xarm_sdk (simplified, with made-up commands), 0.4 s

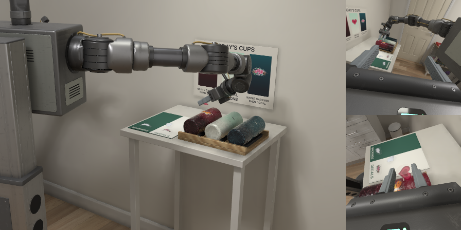R 563 -499 116, 30 78 -56, 93 -36 0, 37. L 482 95 343, -20 -98 -7, -98 20 2, 110. Base. Camera -1192 -873 640, 91 27 -31, 28 -96 1
right.set_servo_cartesian([562.6, -498.9, 116.3, 179.9, -56.2, 69.2])
right.set_gripper_position(289)
left.set_servo_cartesian([481.5, 94.6, 342.6, 162.1, -85.8, -83.6])
left.set_gripper_position(850)
base.move(0.0, 0.0, 0.0)

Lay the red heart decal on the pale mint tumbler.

right.set_servo_cartesian([511.2, -586.7, 115.4, 180.4, -55.9, 71.2])
right.set_gripper_position(267)
left.set_servo_cartesian([481.9, 94.6, 342.3, 162.2, -85.8, -83.7])
base.move(0.1, 0.0, 0.0)
